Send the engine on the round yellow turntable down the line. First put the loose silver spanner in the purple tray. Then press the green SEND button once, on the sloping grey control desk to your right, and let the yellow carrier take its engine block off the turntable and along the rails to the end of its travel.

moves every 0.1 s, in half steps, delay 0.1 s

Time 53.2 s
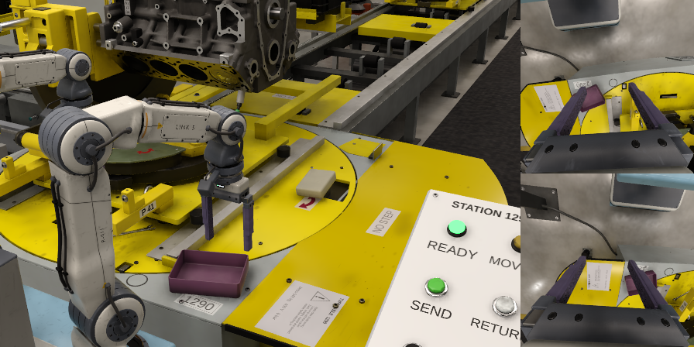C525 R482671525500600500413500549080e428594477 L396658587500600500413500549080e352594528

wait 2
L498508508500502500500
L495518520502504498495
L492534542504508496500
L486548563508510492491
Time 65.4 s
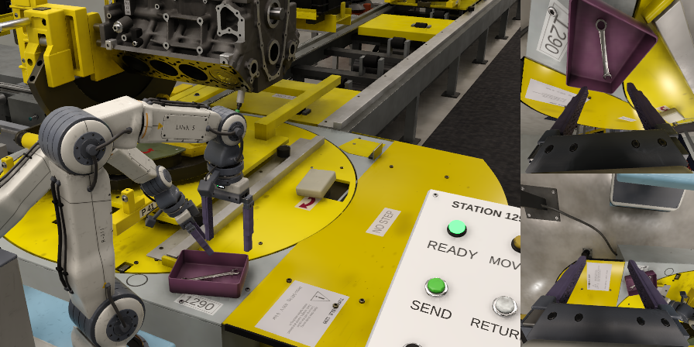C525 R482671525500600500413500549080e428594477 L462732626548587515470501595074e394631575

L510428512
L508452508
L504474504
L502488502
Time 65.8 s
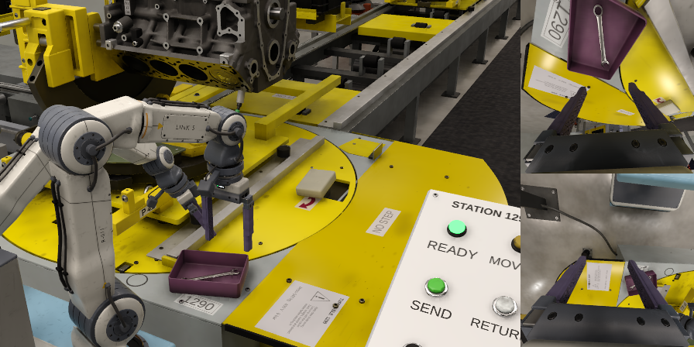C525 R482671525500600500413500549080e428594477 L463720628547587515469500595080e392626573

hold
hold
hold
R506494490502504498500
R513486479504508498492
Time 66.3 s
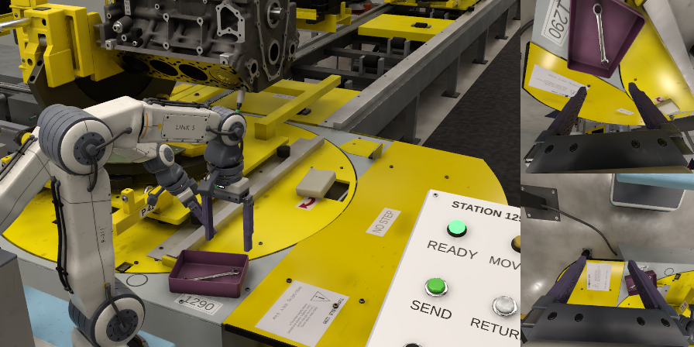C525 R482671525500600500413500549080e428594477 L463720628547587515469500595080e392625572

R526472459508516496500
R538460441512524494491
R549446420516532491500
R558438408518538489492
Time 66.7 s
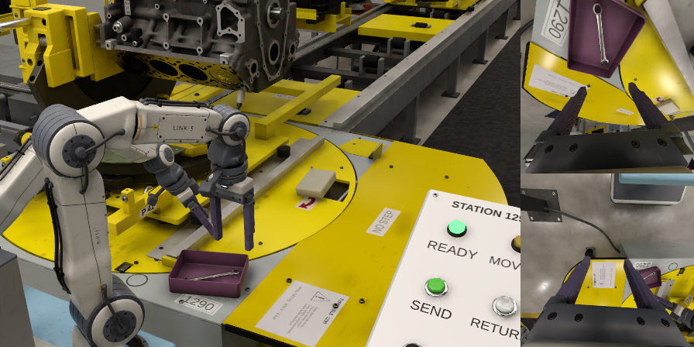C525 R486667519502600504417500555063e424594475 L463720628548587515469501595080e392625572

R564432399518542487500
R564432397518542487492
R564432395518542487500
R566430395518542487492
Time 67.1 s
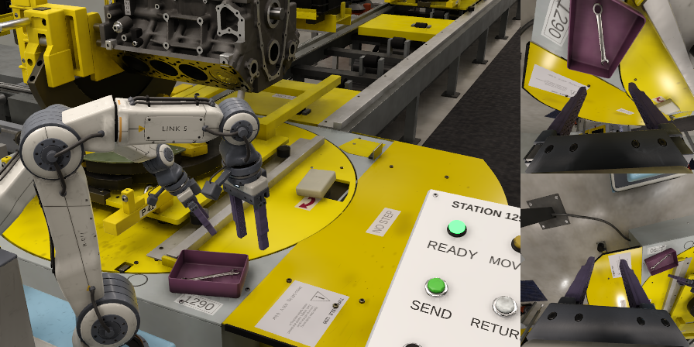C525 R496656503511598514432497573047e418595476 L463720628548587515469501595080e392625572

R566430395518542487500
R568430395518542487491
R568432393518542487500
R566432393518542487492
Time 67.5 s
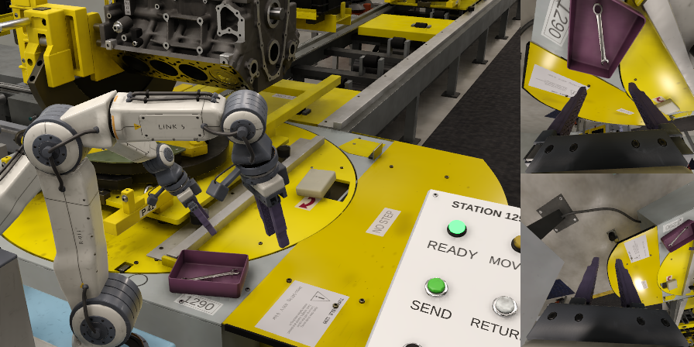C525 R508644485522595521451492587030e422595480 L463720628548587515469501595080e392625572

R566432393518542487500
R566430393520542487492
R568430393520542487500
R568430393520542487494
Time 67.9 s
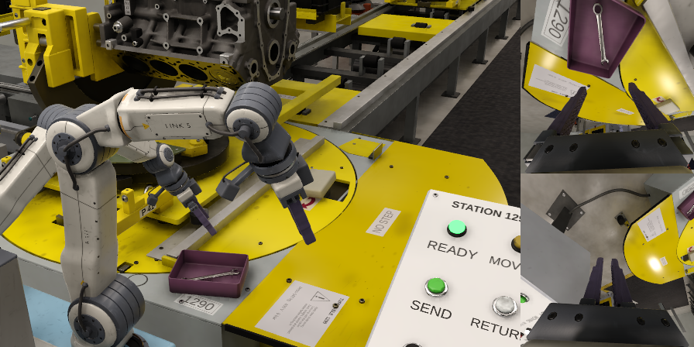C525 R519632467534591525473484595014e432594478 L463720628548587515469501595080e392625572

R568432393518542487500
R568434393518542489493
R572444395518540489500
R576458401518538489500
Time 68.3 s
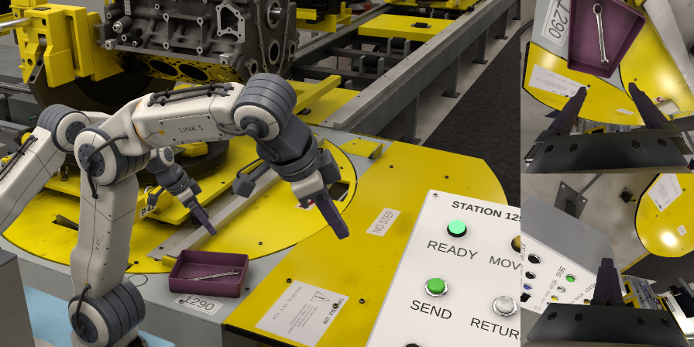C525 R531620449546585525496474597000e445596469 L463720628548587515469501595080e392625572

R583480409516536489500
R585498419514532489500
R579512433512524492500
R566516445508516494500
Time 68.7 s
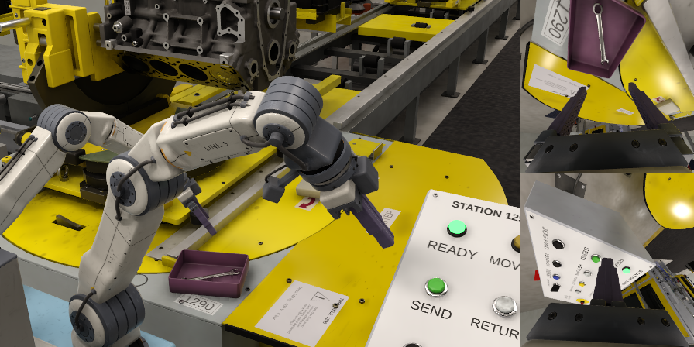C525 R544615433556580522514465593000e459603457 L463720628548587515469501595080e392625572

R547514462506510496500
R529508479
R516504489
hold
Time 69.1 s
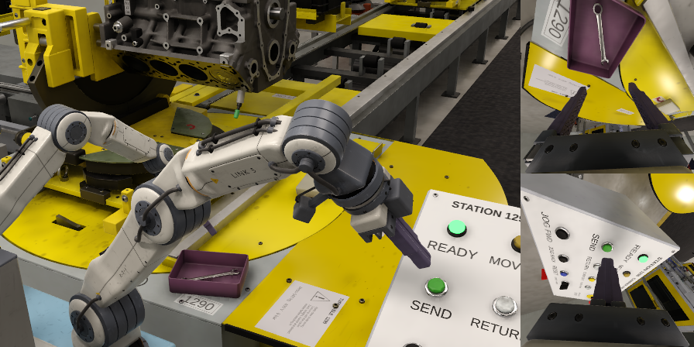C525 R553618425559578521520461590000e467609450 L463720628548587515469501595080e392625572

hold
hold
hold
R502504502
R506508504
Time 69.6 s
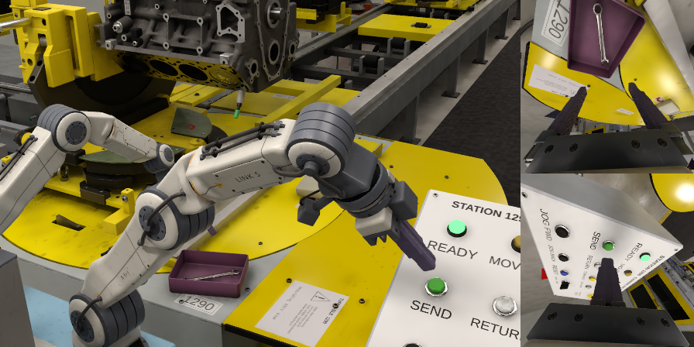C525 R554618425560577521520460590000e468610449 L463720628547587515469500595080e392625572

R514518505
R520526507
R522534509
R522536511
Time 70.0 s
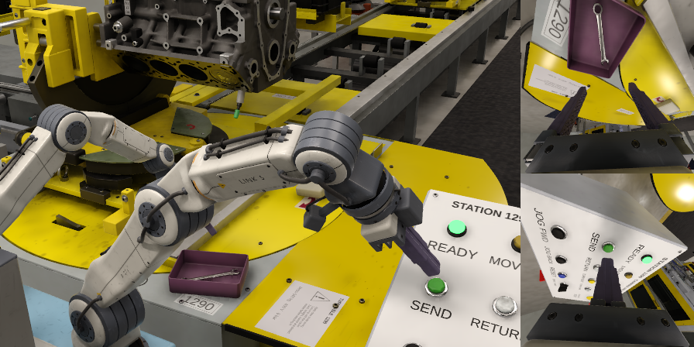C525 R557621426560577521520460590000e468609450 L463720628547587515469500595080e392625572

R520534511
R514532509
R510526508
R506518508
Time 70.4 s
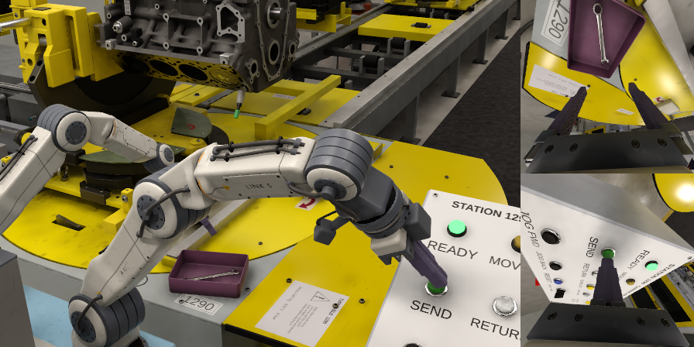C525 R560627428560578521520460590000e467608453 L463720628547587515469500595080e392625572

R504512506
hold
R502506504500500500500
hold
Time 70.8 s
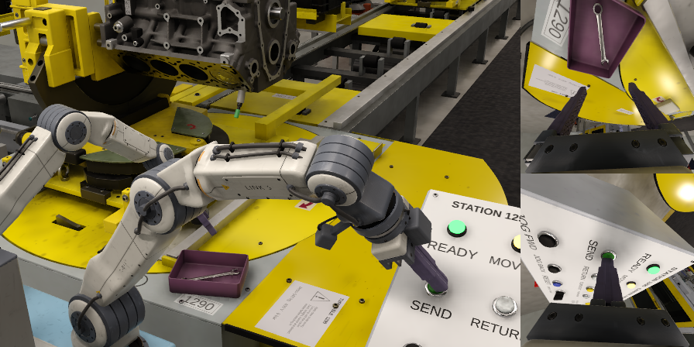C525 R560629428560577520520461590000e466607454 L463719628548587515469500595080e392625572

hold
hold
hold
hold
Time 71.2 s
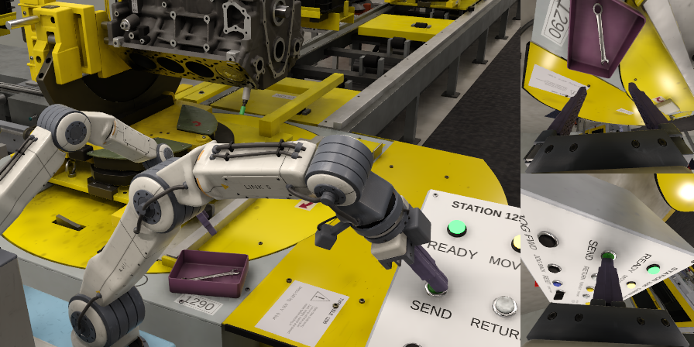C525 R560629428560577520520461590000e466607454 L463720628548587515469500595080e392625572

R500498500
R498490498500500502514
R488478496500500500508
R474466497500500500526
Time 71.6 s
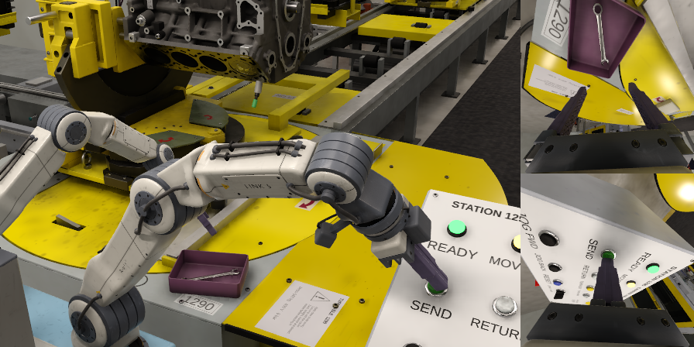C525 R560628428560578520521461590011e466607454 L463720628547587515469500595080e392625572

R452452504
R430446513500500500535
R409446524
R397452532502500500520
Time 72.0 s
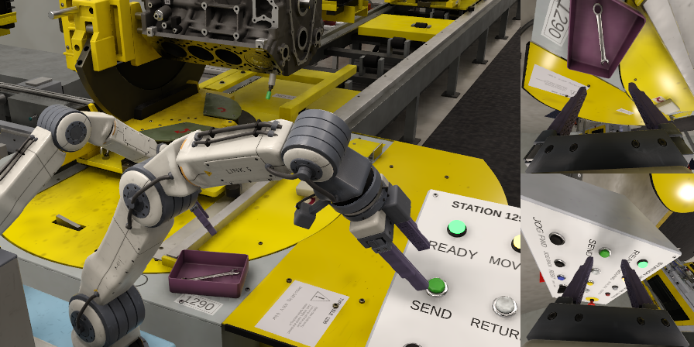C525 R551620429560577520520461590053e462605455 L463720628547587515469500595080e392625572

R397458534
R409464534500498502508
R431472527
R453482518
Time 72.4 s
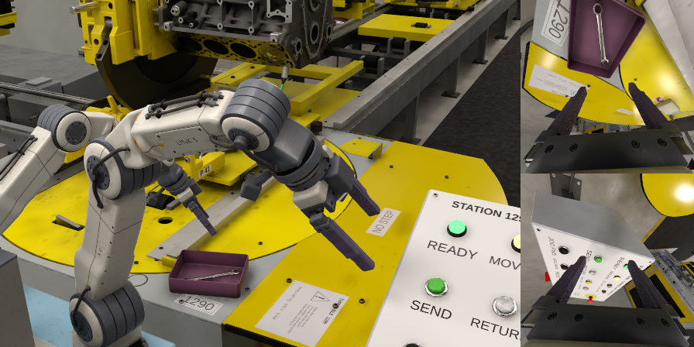C525 R535613434560577520520461590080e448598463 L463720628547587515469500595080e392625572

R474492509
R488496504500500500500
hold
hold
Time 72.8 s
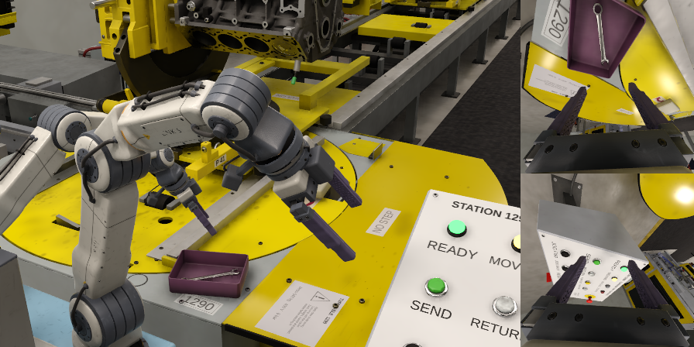C525 R530611436560577520520461590080e444596466 L463720628547587515469500595080e392625572

hold
hold
hold
hold
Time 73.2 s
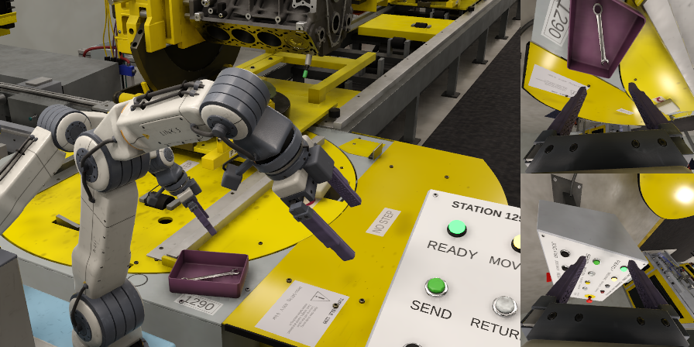C525 R530611436560577520520461590080e444596467 L463720628547587515469500595080e392625572

hold
hold
hold
hold
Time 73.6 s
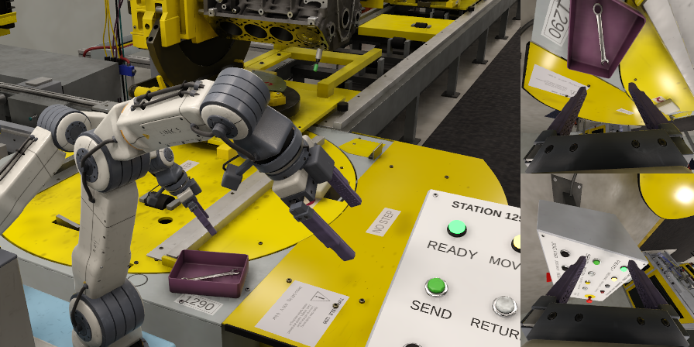C525 R530611436560577520520461590080e444596466 L463720628547587515469500595080e392625572

hold
hold
hold
hold
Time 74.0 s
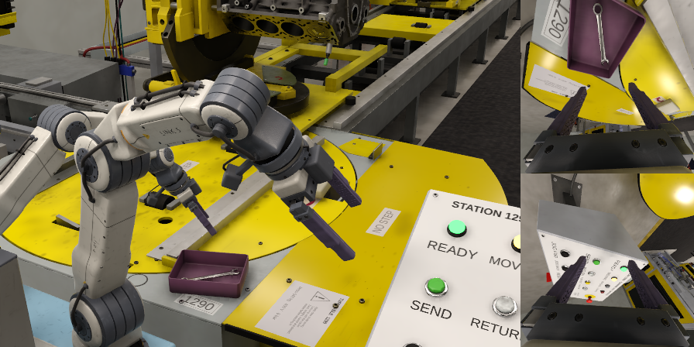C525 R530611436560577520520461590080e444596466 L463720628547587515469500595080e392625572

hold
hold
hold
hold
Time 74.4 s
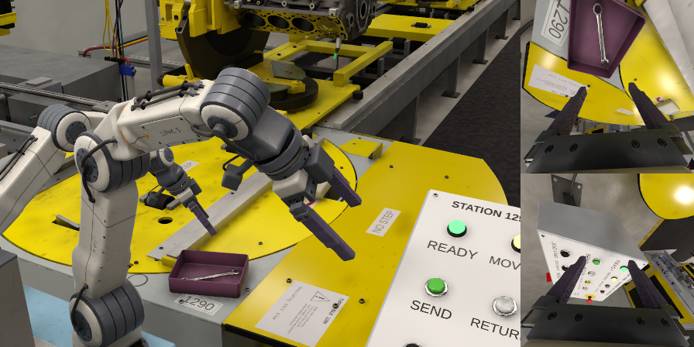C525 R530611436560577520520461590080e444596466 L463720628547587515469500595080e392625572

hold
hold
hold
hold
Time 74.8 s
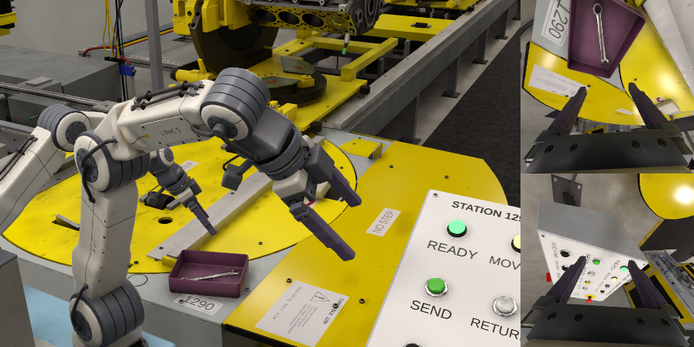C525 R530611436560577520520461590080e444596466 L463720628547587515469500595080e392625572

hold
hold
hold
hold
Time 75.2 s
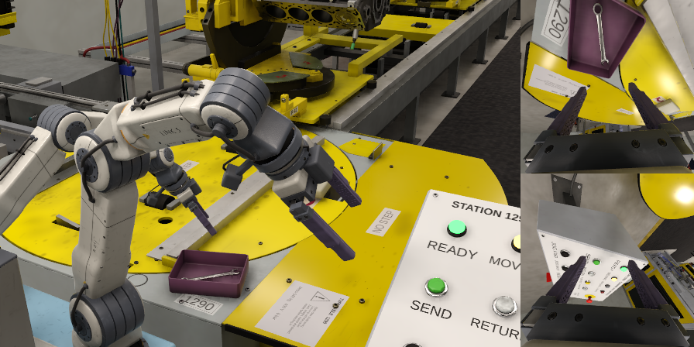C525 R530611436560577520520461590080e444596466 L463720628547587515469500595080e392625572

hold
hold
hold
hold
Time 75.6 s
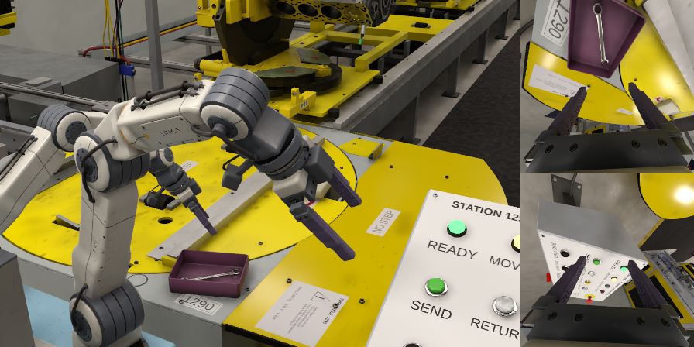C525 R530611436560577520520461590080e444596466 L463720628547587515469500595080e392625572

hold
hold
hold
hold
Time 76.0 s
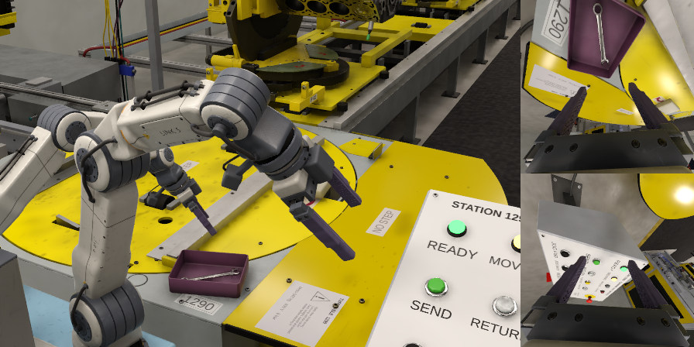C525 R530611436560577520520461590080e444596466 L463720628547587515469500595080e392625572

hold
hold
hold
hold
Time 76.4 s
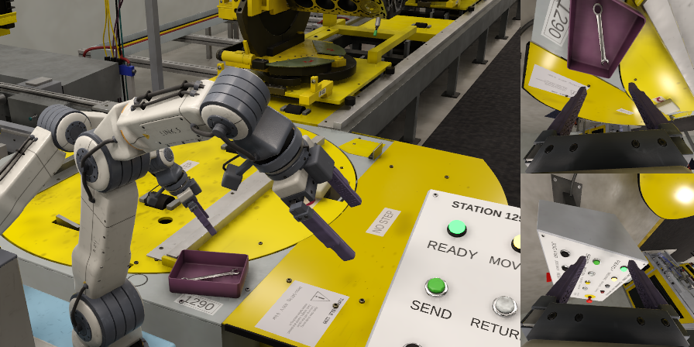C525 R530611436560577520520461590080e444596466 L463720628547587515469500595080e392625572

hold
hold
hold
hold
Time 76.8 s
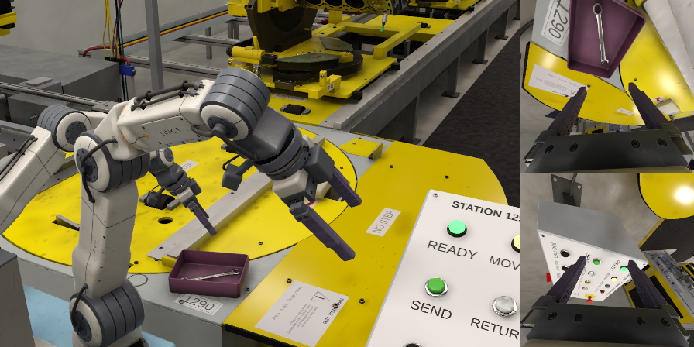C525 R530611436560577520520461590080e444596466 L463720628547587515469500595080e392625572

hold
hold
hold
hold
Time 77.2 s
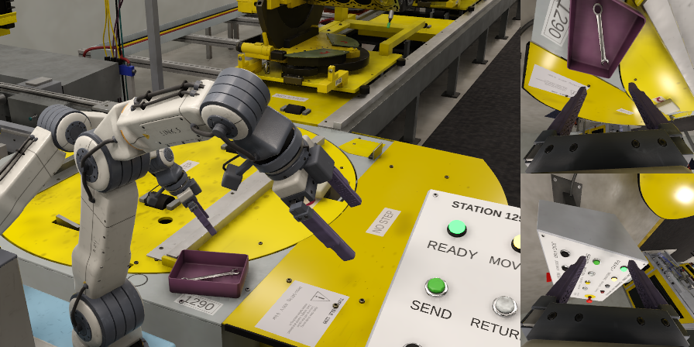C525 R530611436560577520520461590080e444596466 L463720628547587515469500595080e392625572

hold
hold
hold
hold
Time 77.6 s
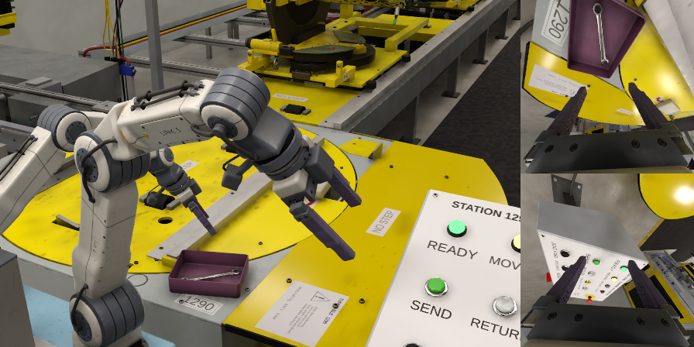C525 R530611436560577520520461590080e444596466 L463720628547587515469500595080e392625572

hold
hold
hold
hold
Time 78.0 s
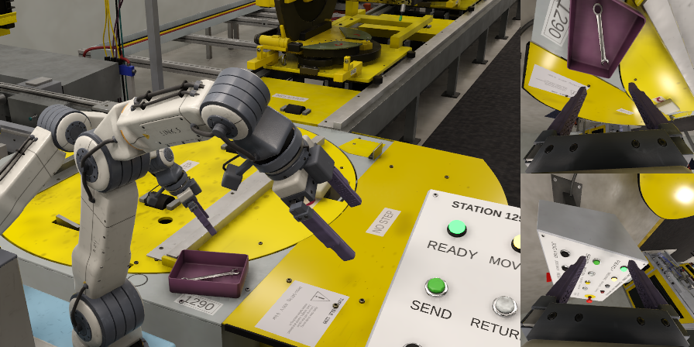C525 R530611436560577520520461590080e444596466 L463720628547587515469500595080e392625572

hold
hold
hold
hold
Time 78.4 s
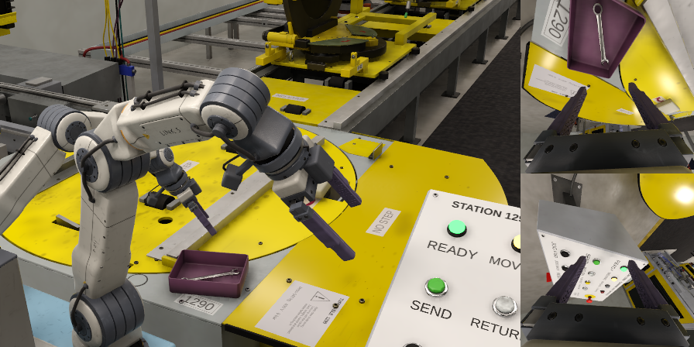C525 R530611436560577520520461590080e444596466 L463720628547587515469500595080e392625572

hold
hold
hold
hold
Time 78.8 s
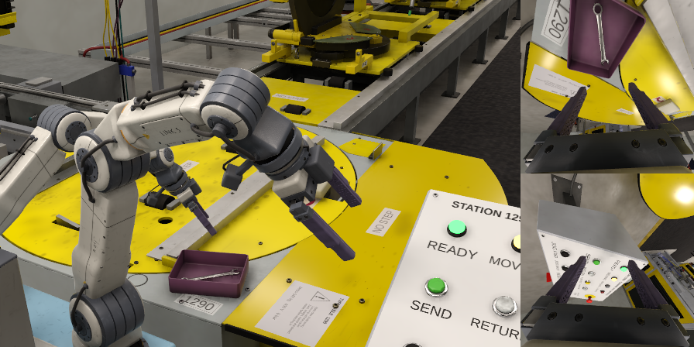C525 R530611436560577520520461590080e444596466 L463720628547587515469500595080e392625572

hold
hold
hold
hold
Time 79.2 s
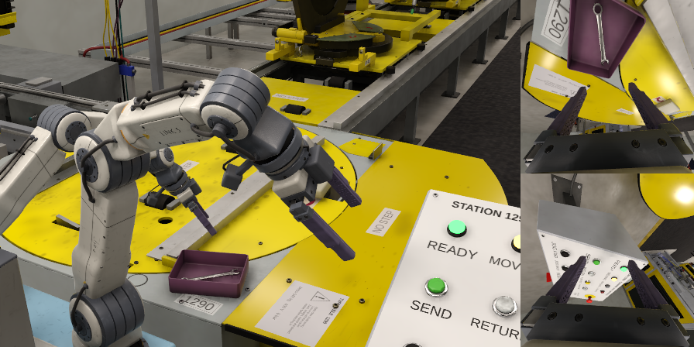C525 R530611436560577520520461590080e444596466 L463720628547587515469500595080e392625572

hold
hold
hold
hold
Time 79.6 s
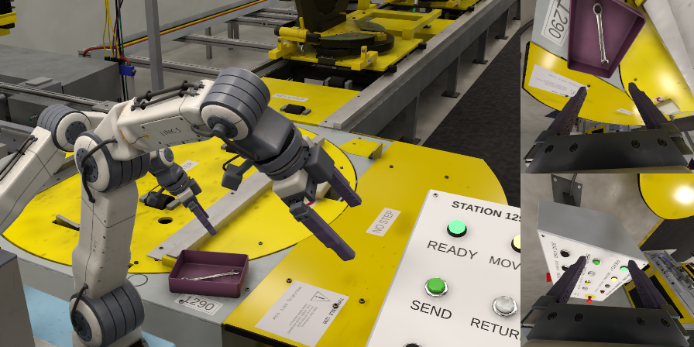C525 R530611436560577520520461590080e444596466 L463720628547587515469500595080e392625572

hold
hold
hold
hold
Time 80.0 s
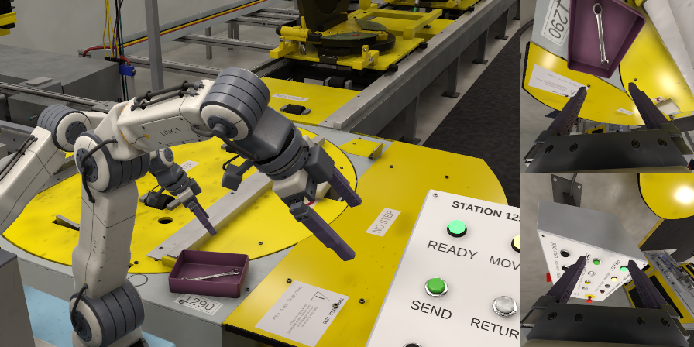C525 R530611436560577520520461590080e444596466 L463720628547587515469500595080e392625572

hold
hold
hold
hold
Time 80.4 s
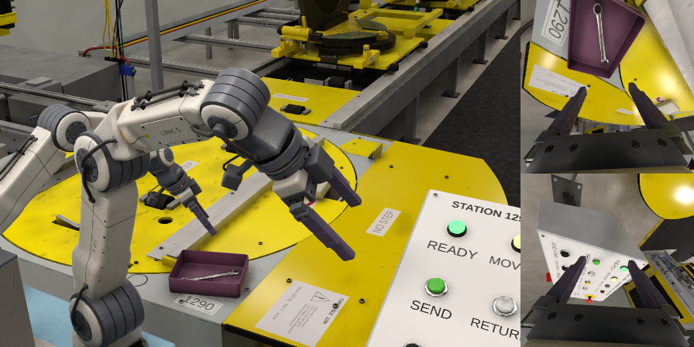C525 R530611436560577520520461590080e444596466 L463720628547587515469500595080e392625572

hold
hold
hold
hold
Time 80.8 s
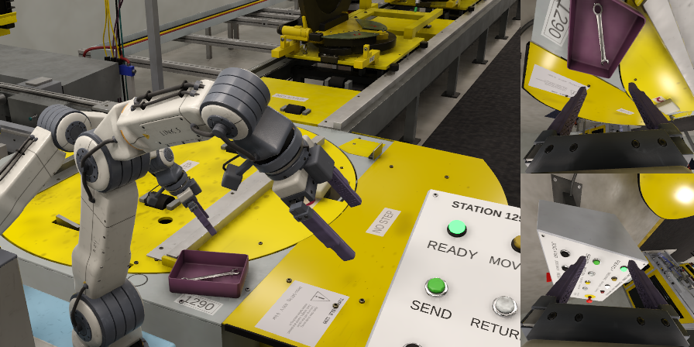C525 R530611436560577520520461590080e444596466 L463720628547587515469500595080e392625572

hold
hold
hold
hold
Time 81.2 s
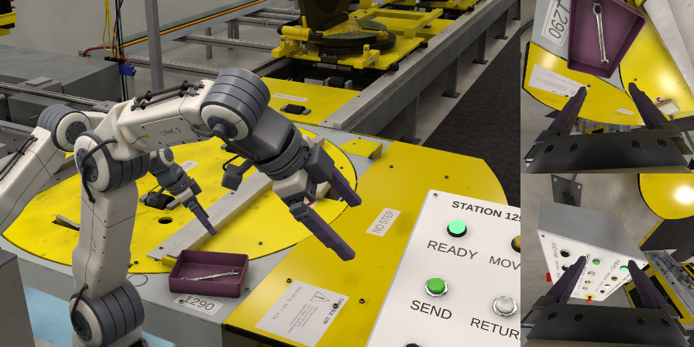C525 R530611436560577520520461590080e444596466 L463720628547587515469500595080e392625572

done
